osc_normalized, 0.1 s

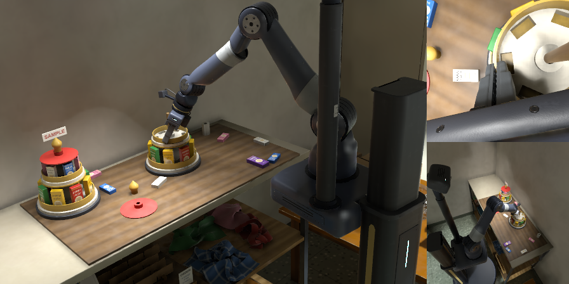R 569 292 140, 32 37 -87, 71 -70 -4, 2. Base. Camera -925 1080 890, 76 -50 -42, -57 -82 -6

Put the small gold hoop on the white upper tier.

[0.000, 0.000, 0.000, 0.000, 0.000, 0.000, 0.73, 0.000, 0.000, 0.000]
